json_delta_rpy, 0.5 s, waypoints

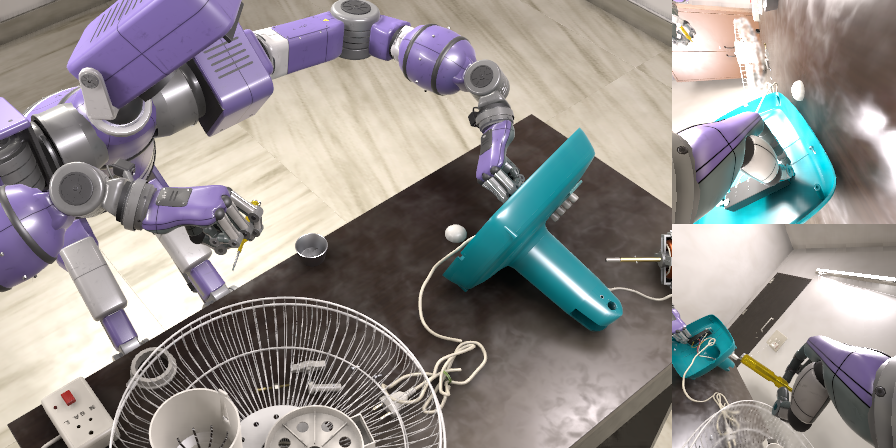R 519 -11 292, 48 39 -78, 52 60 61, 2, tips 19 34 106, 19 57 108, 6 45 63, -10 43 55. L 546 513 55, 82 18 -55, -22 97 -1, 0, tips 15 -39 124, 16 -54 126, 6 -44 74, -10 -41 66. Camera 1203 -369 1143, -55 40 -73, 61 79 -3

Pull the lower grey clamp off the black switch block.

{"right": {"position": {"x": 0.0, "y": 0.1, "z": 0.1}, "grip": 0.01, "thumb": {"thumb_x": 1.1, "thumb_y": 6.3, "thumb_z": -2.4}, "index": {"index_x": 1.6, "index_y": -7.5, "index_z": -4.0}, "middle": {"middle_x": 0.0, "middle_y": 0.0, "middle_z": -0.1}, "ring": {"ring_x": 0.0, "ring_y": -0.4, "ring_z": 0.3}}, "left": {"position": {"x": 4.1, "y": 1.7, "z": -3.3}, "rotation": {"roll": 1.6, "pitch": -4.7, "yaw": -0.9}, "grip": 0.09, "thumb": {"thumb_x": 0.0, "thumb_y": 8.5, "thumb_z": 0.1}, "index": {"index_x": -1.0, "index_y": -10.0, "index_z": -1.0}, "middle": {"middle_x": 0.0, "middle_y": 0.0, "middle_z": 0.1}, "ring": {"ring_x": 0.0, "ring_y": 0.0, "ring_z": 0.1}}}
